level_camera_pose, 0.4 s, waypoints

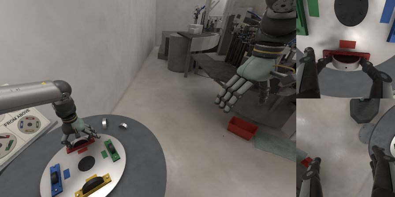R 308 241 349, 0 100 -1, -98 0 -18, 126, tips 0 -75 145, 23 74 147, 0 74 147, -23 74 147. L -342 542 433, 1 100 0, -82 1 -57, 69, tips 0 45 145, 23 -86 142, 0 -41 146, -23 -78 145. Base. Camera 583, 0 55 84, 100 0 0
R577560337500600499402500482126t500500500i500500500m500500500r500500500 L414635358501600500418501443069t500500500i500500500m500500500r500500500 B500500500

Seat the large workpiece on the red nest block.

L414634358501600500418501443072t500502500m500498500
